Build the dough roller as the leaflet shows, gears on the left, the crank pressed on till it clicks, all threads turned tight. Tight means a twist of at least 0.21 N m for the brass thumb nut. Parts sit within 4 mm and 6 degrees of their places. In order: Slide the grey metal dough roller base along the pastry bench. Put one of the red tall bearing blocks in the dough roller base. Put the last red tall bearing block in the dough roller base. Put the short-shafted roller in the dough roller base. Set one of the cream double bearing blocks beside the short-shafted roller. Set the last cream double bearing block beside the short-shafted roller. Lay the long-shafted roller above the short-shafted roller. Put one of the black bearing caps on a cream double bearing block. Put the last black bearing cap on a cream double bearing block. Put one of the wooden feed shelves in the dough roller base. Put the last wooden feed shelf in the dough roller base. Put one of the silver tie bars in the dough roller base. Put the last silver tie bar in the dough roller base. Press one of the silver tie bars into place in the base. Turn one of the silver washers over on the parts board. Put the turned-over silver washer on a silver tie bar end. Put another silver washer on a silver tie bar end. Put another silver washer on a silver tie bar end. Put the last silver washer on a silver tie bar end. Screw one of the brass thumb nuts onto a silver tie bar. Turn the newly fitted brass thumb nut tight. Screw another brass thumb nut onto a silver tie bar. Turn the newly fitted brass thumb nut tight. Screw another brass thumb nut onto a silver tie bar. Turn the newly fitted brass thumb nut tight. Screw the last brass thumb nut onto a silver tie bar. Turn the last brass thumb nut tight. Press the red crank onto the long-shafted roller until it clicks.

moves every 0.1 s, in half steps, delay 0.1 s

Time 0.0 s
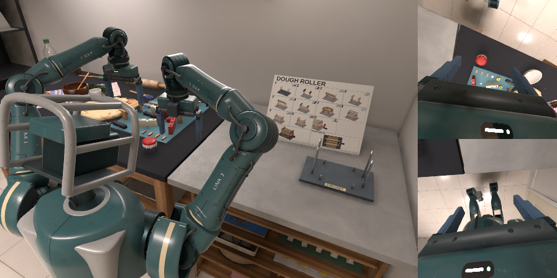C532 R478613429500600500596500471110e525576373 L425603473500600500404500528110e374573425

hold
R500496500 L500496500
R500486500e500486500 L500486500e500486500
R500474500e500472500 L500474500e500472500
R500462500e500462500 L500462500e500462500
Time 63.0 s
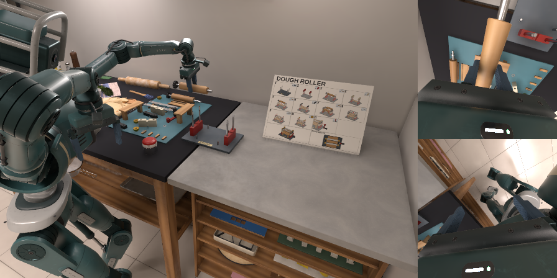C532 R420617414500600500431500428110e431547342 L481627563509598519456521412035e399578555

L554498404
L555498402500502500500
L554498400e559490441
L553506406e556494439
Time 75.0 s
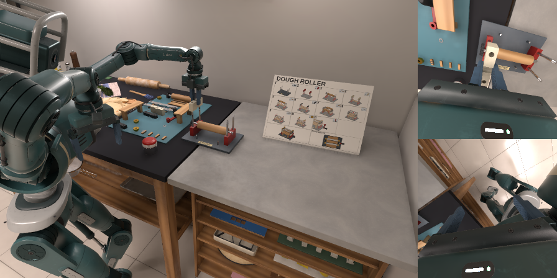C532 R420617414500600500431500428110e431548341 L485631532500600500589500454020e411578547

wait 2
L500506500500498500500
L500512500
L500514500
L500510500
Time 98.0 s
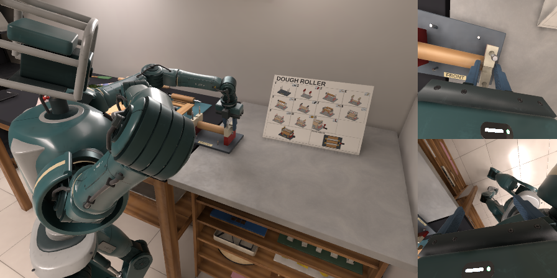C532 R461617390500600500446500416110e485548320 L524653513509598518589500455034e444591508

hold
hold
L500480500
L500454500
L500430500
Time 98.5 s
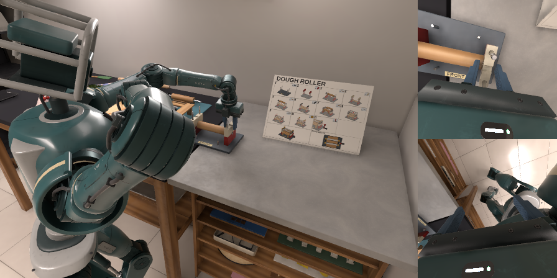C532 R461617390500600500446500416110e485548320 L524650513509598517589500454035e444590508

L496420503
L481420519502506501500
L461428538504512505500
L439456558505518507500
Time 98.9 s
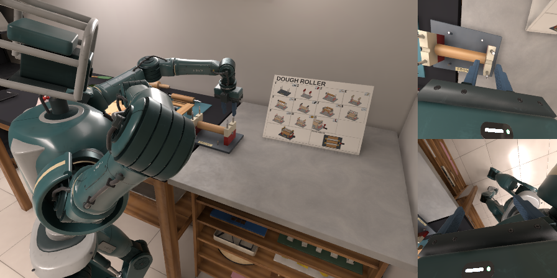C532 R461617389500600500446500416110e485548320 L521633516509598518588501452035e442583508

L426484569506522510500
L422498573506524510500
L422498573506526510500
L419498574506526510500
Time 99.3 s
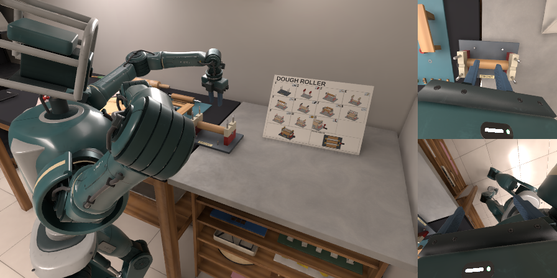C532 R460617390500600500446500416110e485548320 L505629530506598521578509438035e429581517

L421498575507524508500
L421498575507524508500
L422498573508524511500e431504522
L422498573508524511500e436502518
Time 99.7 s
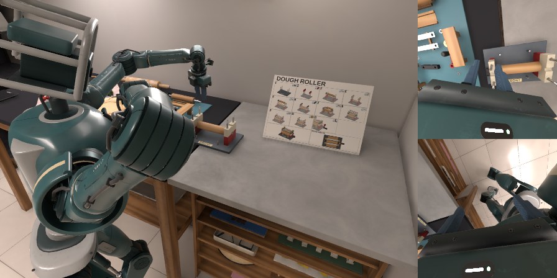C532 R460617390500600500446500416110e485548320 L488629547504597525564517425035e413582525

L423498574506524510500
L421498575506524510500
L421498575507524508500
L423498574507524508500
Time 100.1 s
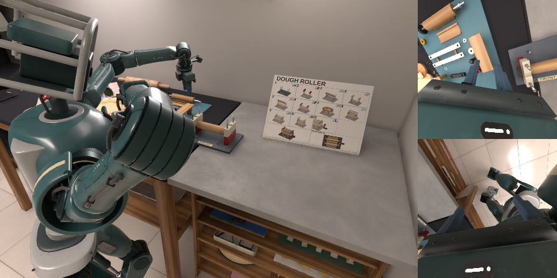C532 R460617390500600500446500416110e485548320 L471628563502595530548525416035e399584528

L422498576508526511500
L423496574508526511500
L422496573507524508500
L422498573507524508500
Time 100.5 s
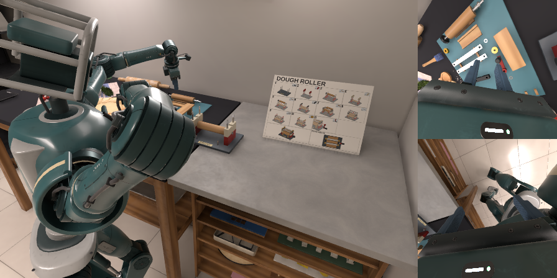C532 R460617390500600500446500416110e485548320 L454628579501594534529532410035e387588530

L422498576509524509500
L423498574508524511500
L423498574506526510500
L429498568507524508500e477502497
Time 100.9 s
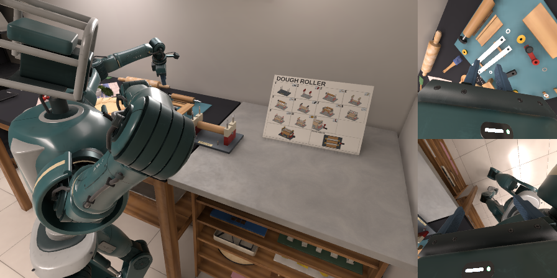C532 R460617390500600500446500416110e485548320 L439627594502592538512538408035e379591529

L439498558508520507500
L457496542506514506500
L470498529503508504500
L485500515501504503500
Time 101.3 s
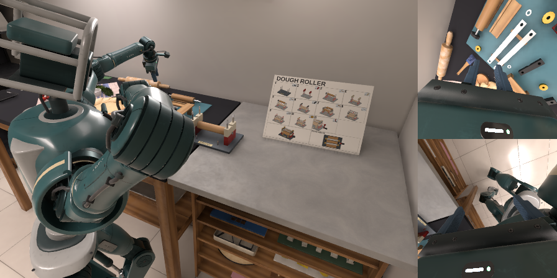C532 R460617390500600500446500416110e485547320 L425627607503591542496542409035e375592529

hold
hold
hold
B498503497
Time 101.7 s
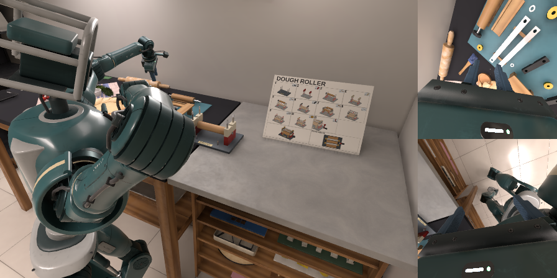C532 R460617390500600500446500416110e485547320 L424627608503591542494542409035e375592529

B493509489
B487516481
B485520477
B487517480
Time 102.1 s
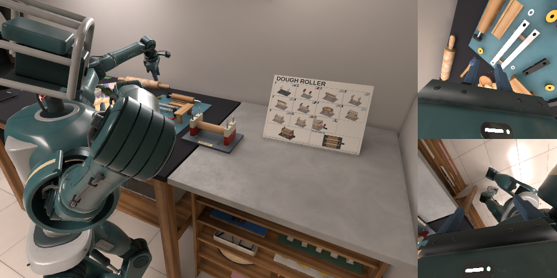C532 R455617390500600500443500418110e478547320 L427627610504591542491542410035e375592532

B493509489
B496506493
B494511489
B489518482
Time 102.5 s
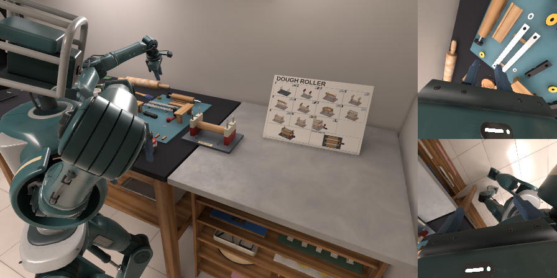C532 R450617391500600500440500420110e469547320 L430627612506591542487542410035e375592536

B487520479
B489517482
B494510490
B496506494
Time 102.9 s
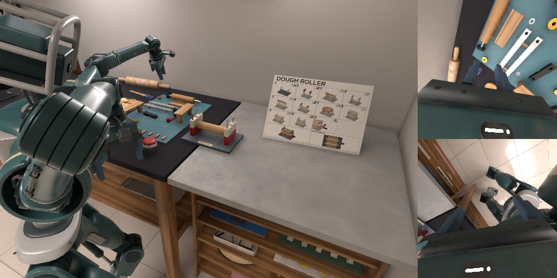C532 R441617394500600500435500424110e457547321 L434627615508591541482542411035e376592542

B493510489
B489518481
B487522477
B489518481
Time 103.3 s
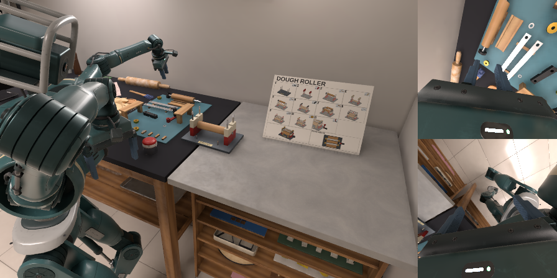C532 R436617395500600500432500427110e450547322 L438627617510591541479542412035e376592546

B494510490
B496506494
B493510489
B488517481
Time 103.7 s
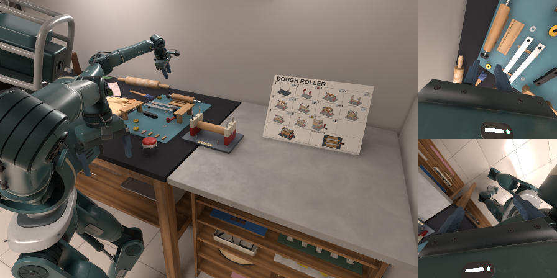C532 R432617397500600500430500429110e442547324 L441627619511591541476542413035e377592551

B486521478
B488518481
B493510489
B495506493
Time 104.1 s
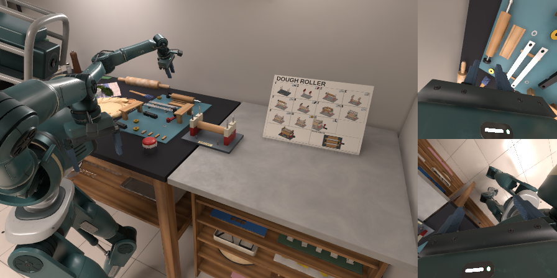C532 R423617401500600500426500433110e429547327 L446627622514591540471542414035e378592557

B492510489
B486517481
B484520478
B486517481
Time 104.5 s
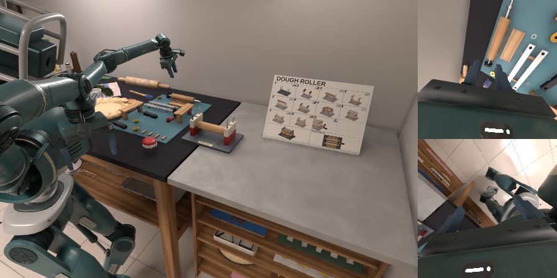C532 R418617403500600500423500436110e422547329 L449627622515591539467542415035e378592561

B493509490
B495506492
B490511486
B484517479
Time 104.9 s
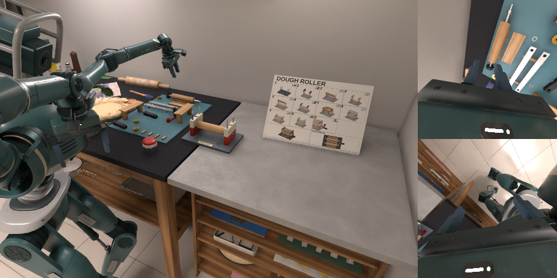C532 R413617405500600500421500439110e412547332 L452627623516591539464542417035e379592565

B483519478
B487514484
hold
hold
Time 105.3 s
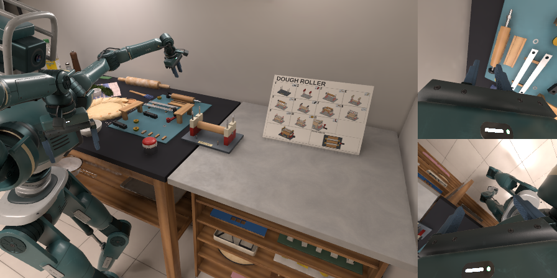C532 R404617409500600500417500444110e400547335 L456627625519591537459542419035e380592570

hold
hold
hold
hold
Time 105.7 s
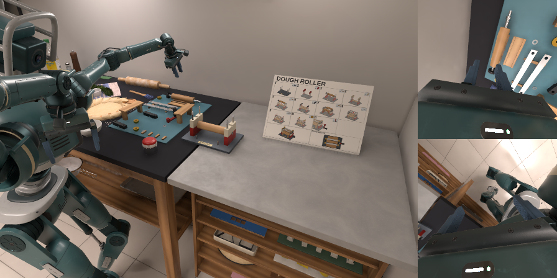C532 R404617409500600500417500444110e400547335 L456627624519591538459542419035e380592570

hold
L504520514500500500510
L509544525502500501500
L508562518
L503570506
